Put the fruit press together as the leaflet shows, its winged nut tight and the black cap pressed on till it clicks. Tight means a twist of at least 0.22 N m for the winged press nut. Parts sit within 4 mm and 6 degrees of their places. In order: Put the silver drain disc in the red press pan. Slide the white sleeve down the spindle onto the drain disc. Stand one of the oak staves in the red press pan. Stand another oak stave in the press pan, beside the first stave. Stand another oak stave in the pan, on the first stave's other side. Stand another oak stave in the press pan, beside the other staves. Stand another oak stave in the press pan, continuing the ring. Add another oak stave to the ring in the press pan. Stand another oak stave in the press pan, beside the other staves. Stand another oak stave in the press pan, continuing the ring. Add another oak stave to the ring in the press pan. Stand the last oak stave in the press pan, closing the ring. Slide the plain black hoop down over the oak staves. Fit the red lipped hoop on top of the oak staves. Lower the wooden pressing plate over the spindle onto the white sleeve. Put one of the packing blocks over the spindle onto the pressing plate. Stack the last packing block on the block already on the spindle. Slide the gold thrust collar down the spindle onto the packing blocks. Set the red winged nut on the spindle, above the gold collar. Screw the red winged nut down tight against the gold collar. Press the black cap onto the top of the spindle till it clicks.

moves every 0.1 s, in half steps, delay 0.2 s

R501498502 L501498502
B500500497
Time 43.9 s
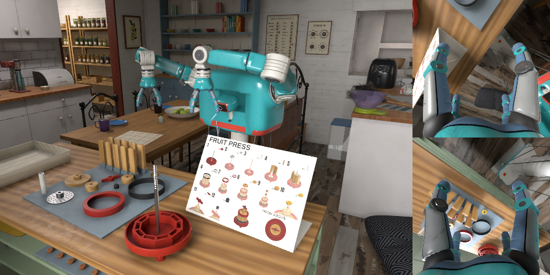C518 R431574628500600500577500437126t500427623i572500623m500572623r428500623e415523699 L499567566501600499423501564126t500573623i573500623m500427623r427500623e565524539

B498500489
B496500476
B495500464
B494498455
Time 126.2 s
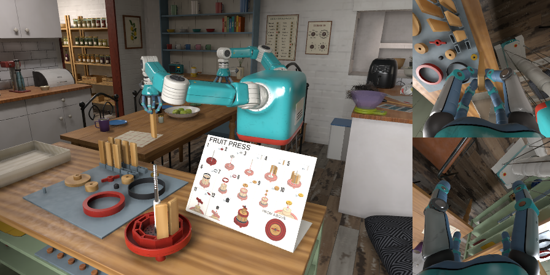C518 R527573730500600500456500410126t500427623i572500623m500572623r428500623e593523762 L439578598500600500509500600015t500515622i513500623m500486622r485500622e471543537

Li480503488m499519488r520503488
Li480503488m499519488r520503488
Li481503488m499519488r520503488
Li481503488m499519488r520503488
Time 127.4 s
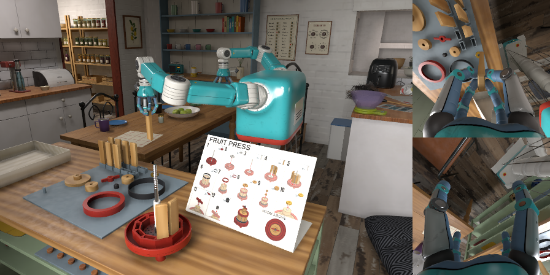C518 R527574730500600500456500410126t500427623i572500623m500572623r428500623e593523762 L434578589500600500506500600015t500515622i513500622m500486622r485500622e474542530

L497496387499488502500t500485492i481504489m499519489r520504488
L505496389500488500500i481504489m499519489r520504488
L508496390498488499500i481504489m499519489r520504488
L510498391498488499500i481504489m499519489r520504488
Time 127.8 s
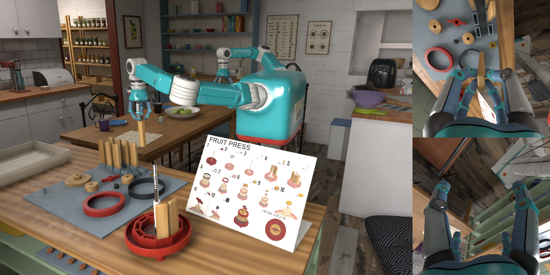C518 R527574730500600500456500410126t500427623i572500623m500572623r428500623e593523762 L431578565500600500497500600015t500514622i513500622m500486622r485500622e484540517

L513498389500488500500i481504489m499519489r520504488
L515496388500488500500i481504489m499519489r520504488
L515496390500488500500i481504489m499519489r520504488
L512496391500488500500i481504489m499519489r520504488
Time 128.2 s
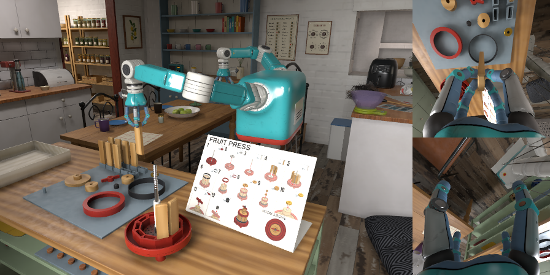C518 R527574730500600500456500410126t500427623i572500623m500572623r428500623e593523762 L434578541500600500488500599014t500514622i513500622m500486622r485500622e496535506

L512496391498490499500i481504489m499519489r520504488
L513498389498490499500i481504489m499519489r520504488
L513498389499488502500i481504489m499519489r520504488
L515496390500488500500i481504489m499519489r520504488
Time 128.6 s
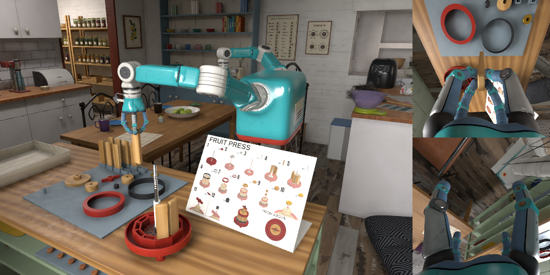C518 R527574730500600500456500410126t500427623i572500623m500572623r428500623e593523762 L437578517500600500479500598014t500514622i513500622m500486622r485500622e507530501

L515496390498488499500i481504489m499519489r520504488
L513498389498488499500i481504489m499519489r520504488
L515502390500488500500i481504489m499519489r520504488
L518506393500488500500i481504489m499519489r520504488
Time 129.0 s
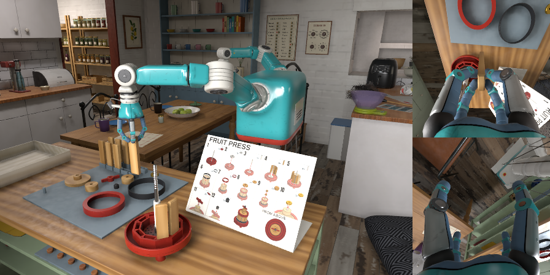C518 R528574730500600500456500410126t500427623i572500623m500572623r428500623e593523762 L440578494500600500471500596014t500514622i513500622m500486622r485500622e512527500

L524514394498488499500i481504489m499518488r520504487
L531526399498488499500i481504489m499518488r520504487
L537540407499488502500i481504489m499518489r520504488
L541550414499488502500t500485491i481504489m499518489r520504488
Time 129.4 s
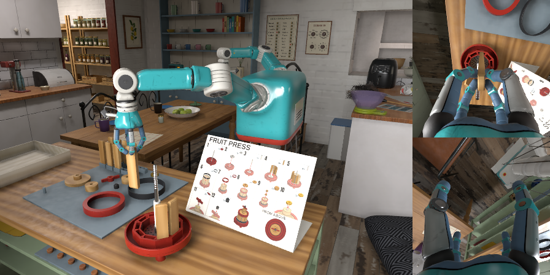C518 R528574730500600500456500410126t500427623i572500623m500572623r428500623e593523762 L444580470500600500462500593014t500514622i513500622m500486622r485500622e509530500

L545558421498488499500i481504489m499518489r520504488
L546564428498488499500i481504489m499518489r520504488
L531562449t500486492i481504489m499518489r520504488
L516556473500496500500i481504489m499518489r520504488
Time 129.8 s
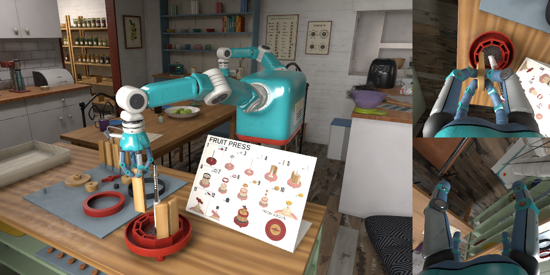C518 R528574730500600500456500410126t500427623i572500623m500572623r428500623e593523762 L451589454500600500455500589015t500514622i513500622m500486622r486500622e507536499

L507536490i481504489m499518489r520504488
Li481504489m499518489r520504488
Li481504489m499518489r520504488
Li481504489m499518489r520504488
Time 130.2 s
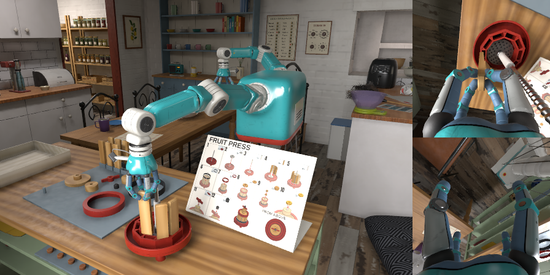C518 R527574730500600500456500410126t500427623i572500623m500572623r428500623e593523762 L457603444500600500450500587015t500514622i513500622m500486622r486500622e504543499

Li481504489m499518489r520504488
Li481504489m499518489r520504488
L502498501i481504489m499518489r520504488
L503506505499500502500i481504489m499518489r520504488
L507514510501500504500i481504489m499518489r520504488
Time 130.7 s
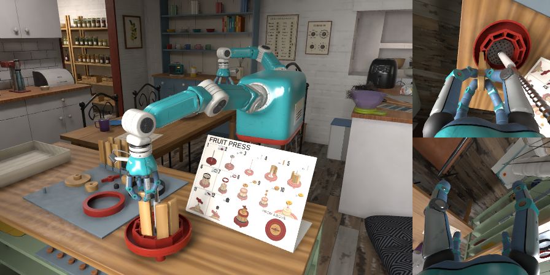C518 R528574730500600500456500410126t500427623i572500623m500572623r428500623e593523762 L457603444500600500450500587015t500514622i513500622m500486622r486500622e504543499

L507516510i481504489m499518489r520504488
L505516504t500485491i481504489m499518489r520504488
L502520501i481504489m499518489r520504488
L500526500i481504489m499518489r520504488
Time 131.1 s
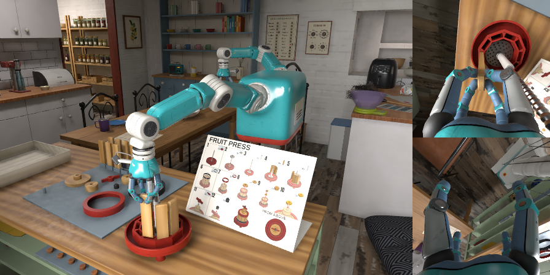C518 R528574730500600500456500410126t500427623i572500623m500572623r428500623e593523762 L458606446498600500450499587015t500514622i513500622m500486622r486500622e507539498

L500526500i481504489m499518490r520504488
L502526499i481504489m499518490r520504488
L501516498i481504489m499518490r520504488
L500504500i481504489m499518489r520504488
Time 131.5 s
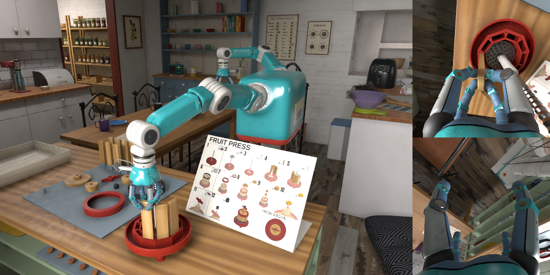C518 R528574730500600500456500410126t500427623i572500623m500572623r428500623e593523762 L458611446498600500450499587014t500514622i513500622m500486622r486500622e507541498

Li481504489m499518489r520504488
Li481504489m499518489r520504488
Lt500488494i485502492m499515492r516502491
Lt500495498i494502497m500506497r507501497
Lt500501500i501500500m500499500r499500500
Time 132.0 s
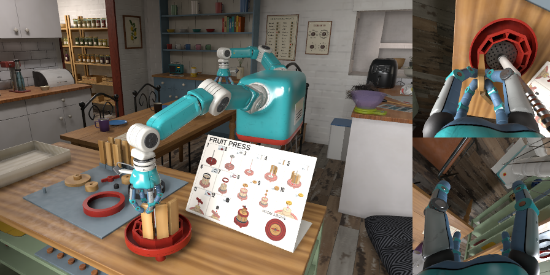C518 R528574730500600500456500410126t500427623i572500623m500572623r428500623e593523762 L458614446498600500450499587015t500514622i513500623m500486622r486500622e506543498

Lt500502500i502500500m500498500r498500500
Lt500503500i503500500m500497500r497500500
Lt500504500i503500500m500496500r496500500
Lt500505500i507500500m500494500r494500500
Lt500505500r495500501
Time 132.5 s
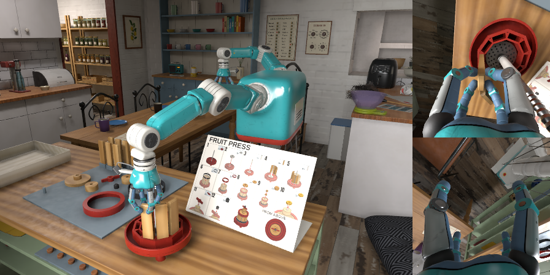C518 R528574730500600500456500410126t500427623i572500623m500572623r428500623e593523762 L458614446498600500450499587021t500518623i517500623m500483622r483500622e506543498

Lt500502500i504500500r497500501
Lt500501500m500498501
hold
hold
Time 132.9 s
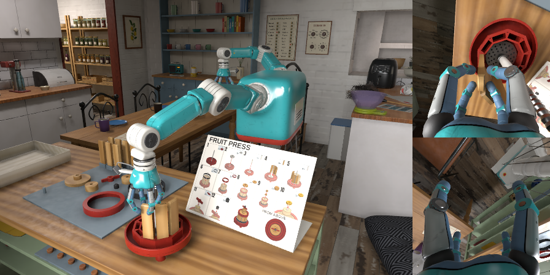C518 R528574730500600500456500410126t500427623i572500623m500572623r428500623e593523762 L458614446498600500450499587031t500522623i522500623m500478623r478500623e506543498

L502496501
L502476501
L501450498
L504426495
